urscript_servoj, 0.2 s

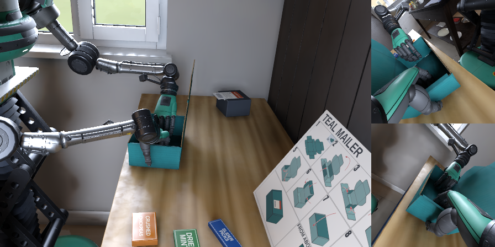R joints 19 16 -26 83 63 -70 -67, 441 -36 870, 5 16 -99, 13 98 16, 38, tips 15 24 124, 21 76 125, 4 76 124, -12 75 122, -28 75 109. L joints 28 17 -19 68 58 -91 -88, 460 159 858, -2 5 -100, 15 99 4, 48, tips 15 -14 125, 21 -78 125, 4 -76 125, -12 -72 121, -27 -74 109. Torso joints 394. Base. Camera 504 -940 1419, 4 90 -43, 100 -2 5
servoj([0.3262, 0.2794, -0.4590, 1.4528, 1.0939, -1.2149, -1.1643]) # right
rq_move(155) # right
set_thumb([0.015, 0.024, 0.124]) # right
set_index([0.021, 0.076, 0.125]) # right
set_middle([0.004, 0.076, 0.124]) # right
set_ring([-0.012, 0.075, 0.122]) # right
set_little([-0.028, 0.075, 0.109]) # right
servoj([0.4926, 0.2964, -0.3281, 1.1870, 1.0080, -1.5815, -1.5297]) # left
rq_move(126) # left
set_thumb([0.015, -0.014, 0.125]) # left
set_index([0.021, -0.078, 0.125]) # left
set_middle([0.004, -0.076, 0.125]) # left
set_ring([-0.012, -0.072, 0.121]) # left
set_little([-0.027, -0.074, 0.109]) # left
set_torso([0.394])
set_base([0.000, 0.000, 0.0000])

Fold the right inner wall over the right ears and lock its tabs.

servoj([0.3728, 0.2668, -0.4649, 1.3856, 1.1125, -1.2694, -1.1453]) # right
rq_move(177) # right
set_thumb([0.015, 0.029, 0.123]) # right
set_index([0.021, 0.072, 0.125]) # right
set_middle([0.004, 0.072, 0.125]) # right
set_little([-0.028, 0.073, 0.109]) # right
servoj([0.4942, 0.2948, -0.3347, 1.1754, 0.9986, -1.5760, -1.5320]) # left
rq_move(127) # left
set_index([0.021, -0.077, 0.125]) # left
set_ring([-0.012, -0.073, 0.121]) # left
set_base([0.000, 0.000, -0.0003])
